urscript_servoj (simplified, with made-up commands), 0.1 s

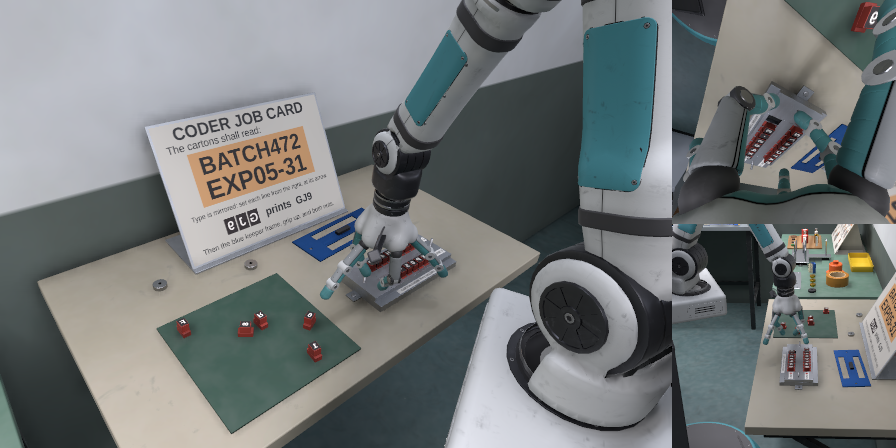R joints 36 12 138 0 27 9, 357 -211 70, 5 -3 -100, 70 -71 6, 91, tips 0 -22 146, 112 -36 129, 13 17 148, -69 95 129, -112 -36 129. Torso joints 701. Camera 174 427 604, 33 -77 -55, -90 -43 6
servoj([0.6202, 0.2112, 2.4010, 0.0058, 0.4720, 0.1640])
rq_move(107)
set_thumb([0.000, -0.022, 0.146])
set_index([0.112, -0.036, 0.129])
set_middle([0.013, 0.017, 0.148])
set_ring([-0.069, 0.095, 0.129])
set_little([-0.112, -0.036, 0.129])
set_torso([0.701])

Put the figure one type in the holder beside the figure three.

servoj([0.4588, 0.1976, 2.4349, -0.0048, 0.4782, 0.3435])
rq_move(108)
